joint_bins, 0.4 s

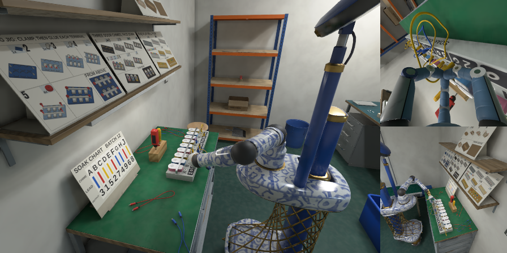R joints -68 78 -57 115 4 20 -13, 503 -59 80, 30 -78 -55, 77 54 -35, 1, tips 0 -8 133, 7 4 130, -7 7 134. Torso joints 590. Base. Camera 247 990 837, 23 -87 -43, -97 -26 0

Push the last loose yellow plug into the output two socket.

132 126 130 127 128 126 126 0 128 128 128 128 128 128 128 128 128 128 128 128 128
